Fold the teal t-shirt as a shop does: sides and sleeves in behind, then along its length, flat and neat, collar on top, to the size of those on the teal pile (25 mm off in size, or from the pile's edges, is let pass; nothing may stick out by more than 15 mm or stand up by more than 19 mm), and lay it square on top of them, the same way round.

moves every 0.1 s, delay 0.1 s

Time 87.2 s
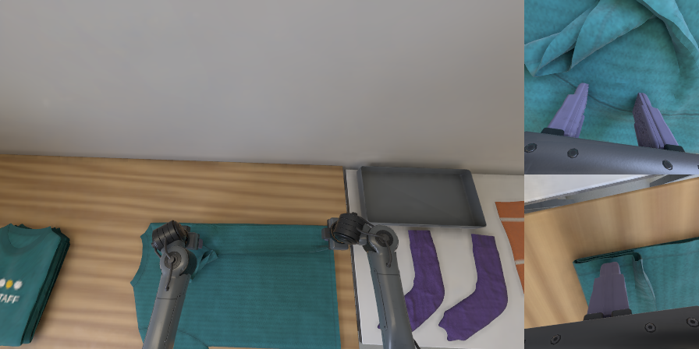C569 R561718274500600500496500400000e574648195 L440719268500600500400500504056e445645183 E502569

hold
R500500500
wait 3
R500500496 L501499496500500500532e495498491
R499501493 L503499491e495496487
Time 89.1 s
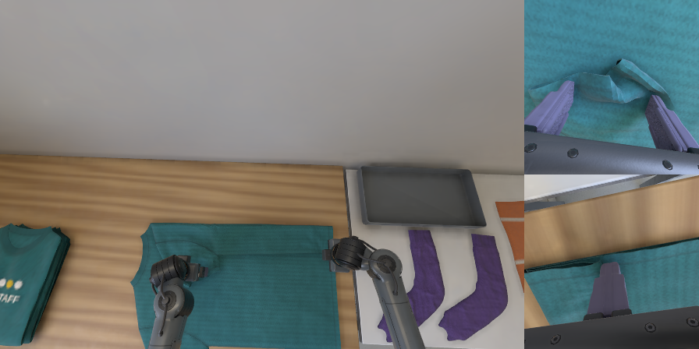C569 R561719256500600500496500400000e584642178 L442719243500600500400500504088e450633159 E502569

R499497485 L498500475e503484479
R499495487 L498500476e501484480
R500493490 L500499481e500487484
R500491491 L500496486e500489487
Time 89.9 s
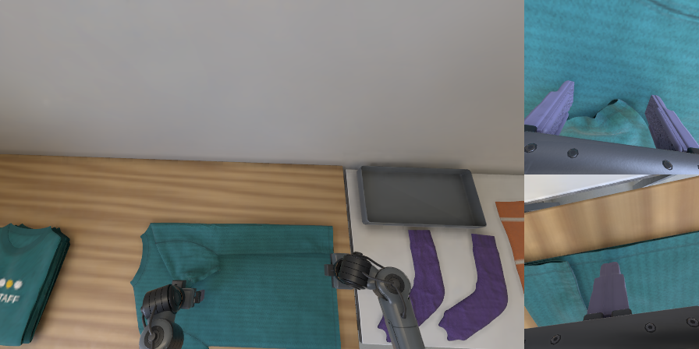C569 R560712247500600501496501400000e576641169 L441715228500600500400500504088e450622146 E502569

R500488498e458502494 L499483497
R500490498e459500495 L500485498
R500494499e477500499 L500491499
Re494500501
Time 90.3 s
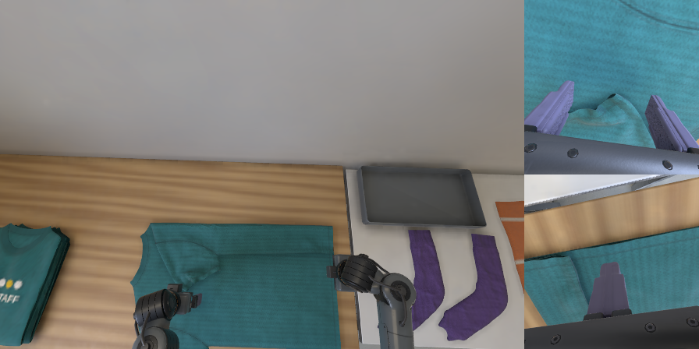C569 R560708246499600500496500400000e561641167 L441707227500600500400500504088e447619143 E502569

hold
hold
B499500500
B492500500
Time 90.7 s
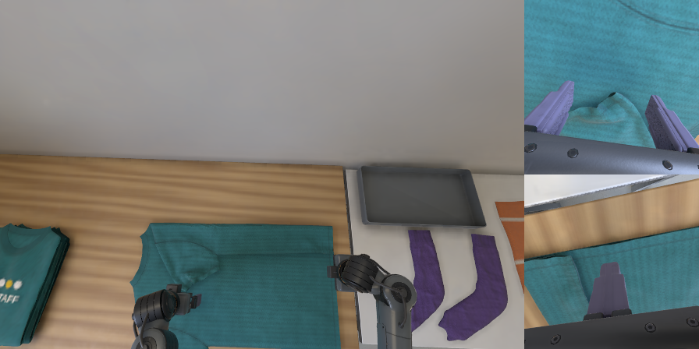C569 R560707246500600500496500400000e561641167 L441707227500600500400500504088e447620143 E502569

B479500500
B465500500
B454500500
B446500500
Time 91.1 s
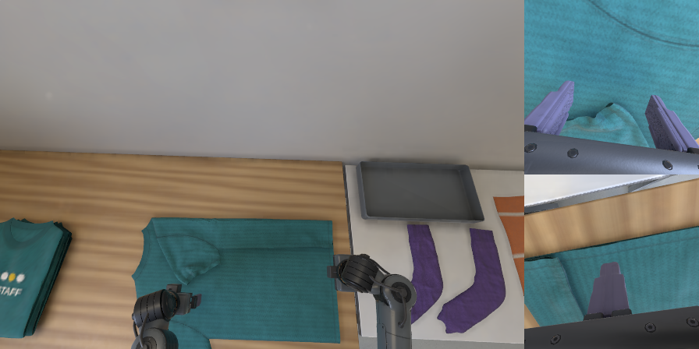C569 R560707246500600500496500400000e561641165 L441707227500600500400500504088e446620140 E502569

R500500499 B441500500
B442500500
B446500500
B454500500
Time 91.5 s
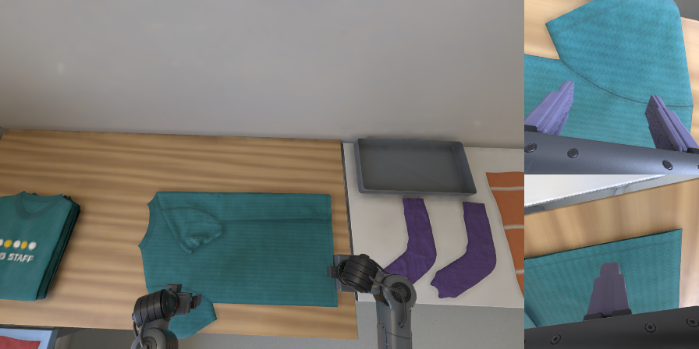C569 R560707246500600500496500400000e562641165 L441707226500600499400500504088e447619141 E502569

B466500500
B480500500
hold
hold
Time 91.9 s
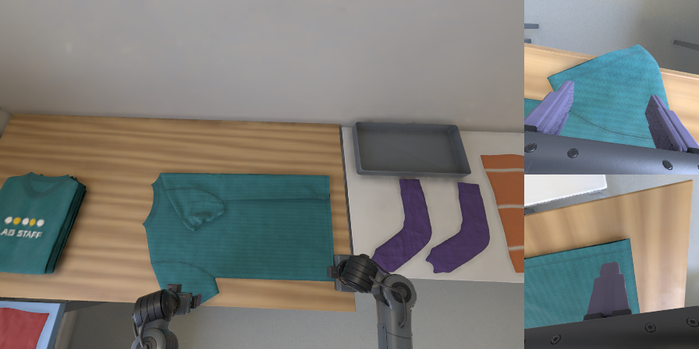C569 R560707245500600500496500400000e562641168 L441707226500600500400500504088e447619144 E502569

hold
hold
hold
hold
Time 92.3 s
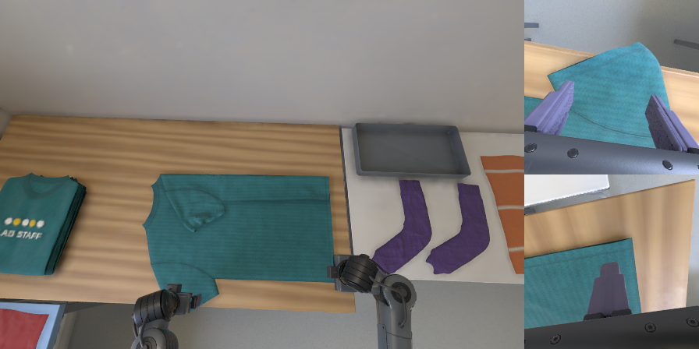C569 R560707246500600500496500400000e562641167 L441707227500600500400500504088e447620143 E502569

hold
hold
hold
Le492500499
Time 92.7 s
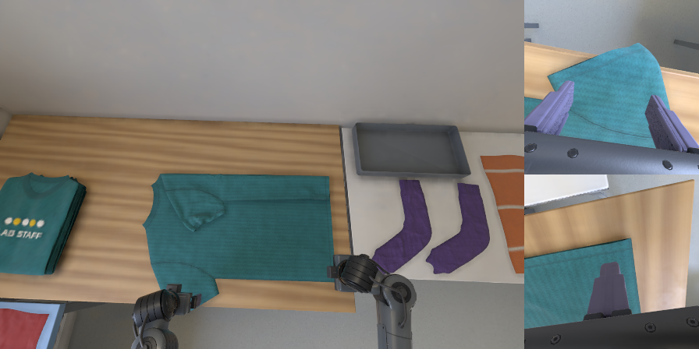C569 R560707246500600500496500400000e562641167 L441707227500600500400500504088e447620143 E502569

Le482499498
Le477499498
Le478499499
Le480500501
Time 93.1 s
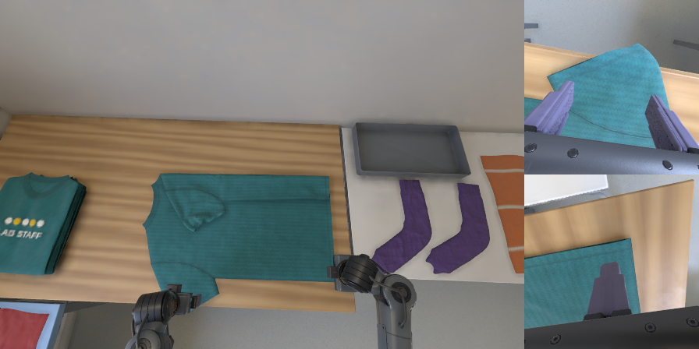C569 R560707246500600500496500400000e562641167 L441707227500600500400500504088e437619143 E502569

Le480500502
Le480501504
Le480501505
Le479502506
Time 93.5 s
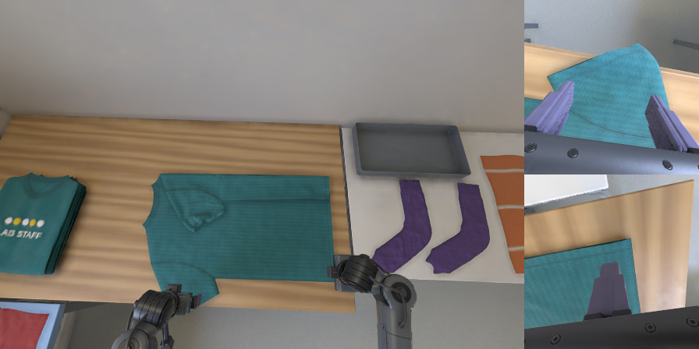C569 R560707246500600500496500400000e562641167 L441707227500600500400500504088e429619144 E502569

Le478503508
Le477503510
Le475502512
Le473502514
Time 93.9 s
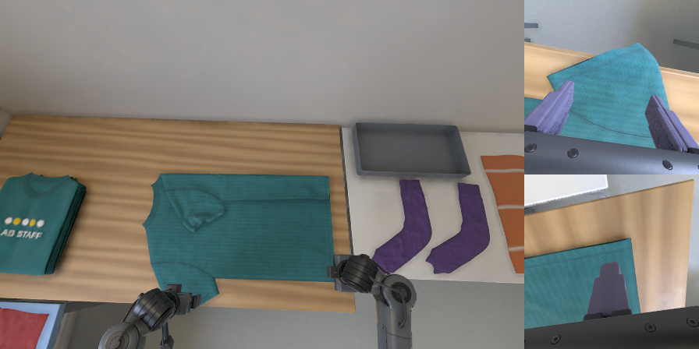C569 R560707246500600500496500400000e562641167 L441707227500600500400500504088e417620147 E502569

Le472502517
Le470502520
Le468500523
Le467499526
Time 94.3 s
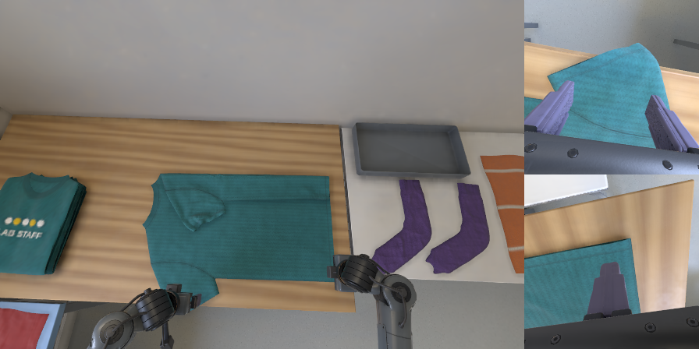C569 R560707246500600500496500400000e562641167 L441707227500600500400500504088e400620158 E502569

Le466497530
Le466496533
Le468494536
Le470493538
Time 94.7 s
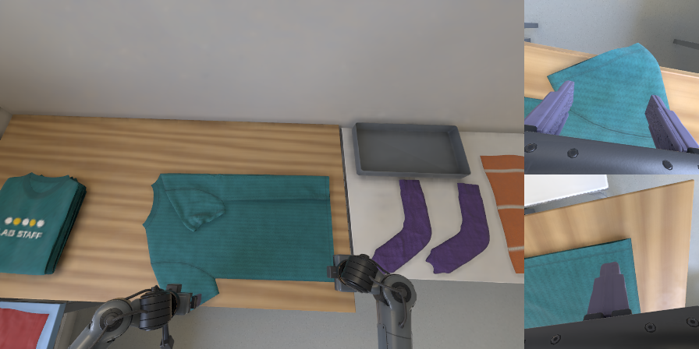C569 R560707246500600500496500400000e562641167 L441707227500600500400500504088e384618173 E502569

L501500500e473492539
R500500500500500500540 L500500500500499500460e479492535
R500501500500500500540 L499501499500496500460e488494519
R500502499500500500540 L498502497500493499460
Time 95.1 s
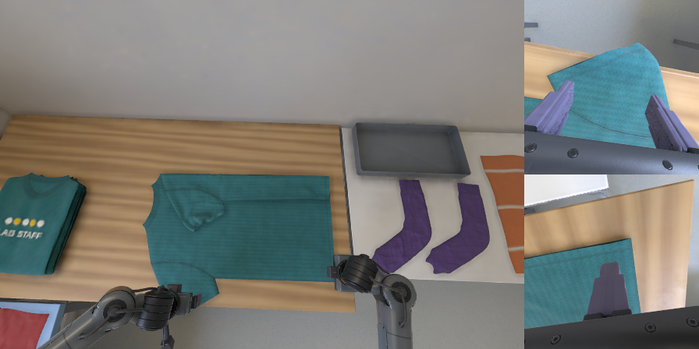C569 R560708246500600500496500400000e563641167 L441708227500600500400500502088e375615186 E502569

R500503498500500500540e506498496 L499503496500491499500
R500503498500500500530e507498495 L498502497500489500500
R500503499e509498497 L498502498500488500460
R500503500e511498499 L498503498500487500500
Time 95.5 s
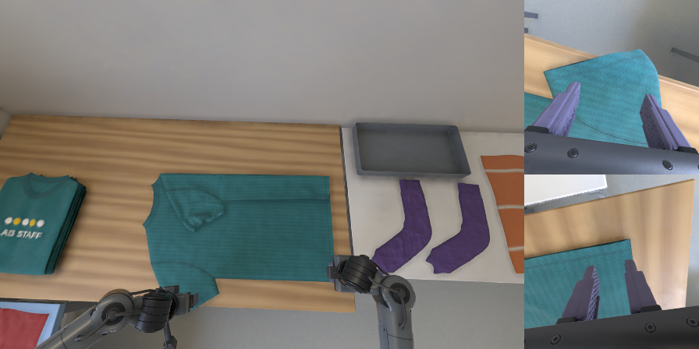C569 R560708245500600500496500400040e565640166 L440708225500600500401500490067e375614184 E502569

R500504499e512498500 L497504497500486500500
R501504499e513498500 L497503496500485500500
R500504499e513498500 L497503495500485500500
R500504499e512498500 L496504496500484500500
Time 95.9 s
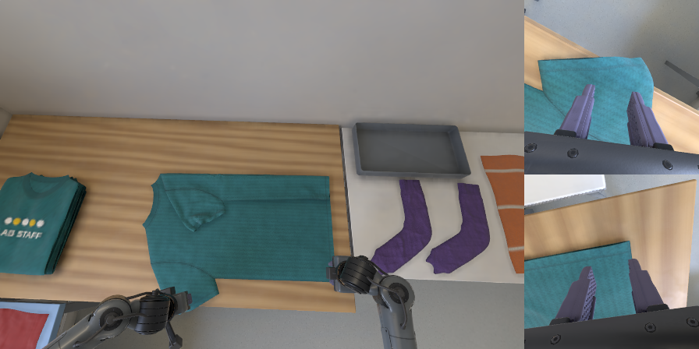C569 R560710245500600500496500400041e572640166 L439710224500600500406500466041e376613180 E502569

R500504499e512498501 L496504496500483500500e499496496
R500504499e513498501 L497504496500482500500e499496496
R500504499500500500500e513497501 L496504496500482500500e502497492
R501505498 L497504495500483500500e503497489
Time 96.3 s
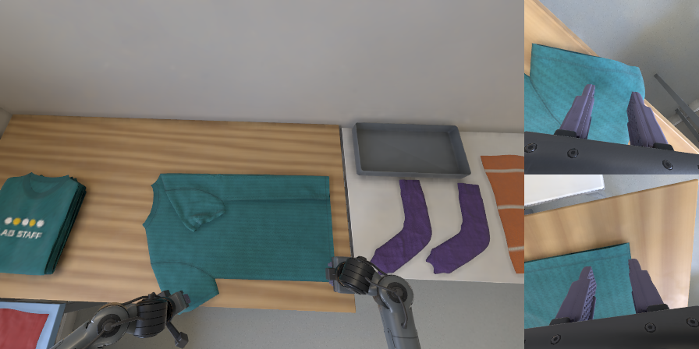C569 R560712245500600500496500400041e576639166 L437711222500600500416500445041e376612178 E502569

R500505498 L497504495500483500500e504497489
R500504499 L496504496500483500500e504498489
R500504499 L496504496500483501500e505499489
R500504499 L496504496500483501500
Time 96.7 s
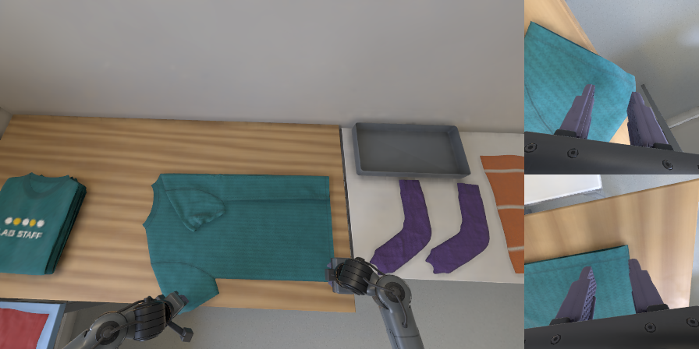C569 R560714244500600500496500400041e583638166 L436714220500600500436500423041e378611172 E502569

R500504499 L497503496500484500500
R500504499 L497503496500485500500
R500504499 L497503497500486500500
R500503499 L498503497500487500500
